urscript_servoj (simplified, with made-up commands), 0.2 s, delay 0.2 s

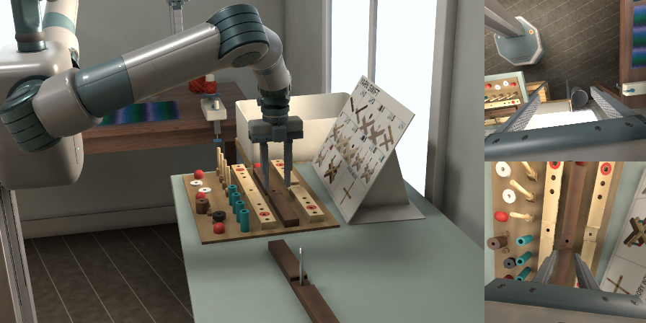R joints 113 13 -126 96 -68 60 -21, 604 -39 65, 0 0 -100, 100 1 0, 44. L joints 2 118 13 103 121 -97 18, 424 541 345, 0 0 -100, 0 100 0, 128. Torso joints 624. Base. Camera 267 -1494 673, 16 93 -34, 98 -18 -4
right: servoj([1.9645, 0.2260, -2.1926, 1.6698, -1.1853, 1.0406, -0.3656])
right: rq_move(167)
left: servoj([0.0308, 2.0611, 0.2320, 1.7961, 2.1111, -1.6913, 0.3110])
left: rq_move(0)
set_torso([0.624])
set_base([0.000, 0.000, 0.0000])

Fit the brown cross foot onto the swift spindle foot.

right: servoj([1.9350, 0.2176, -2.2077, 1.6693, -1.2148, 1.0135, -0.3489])
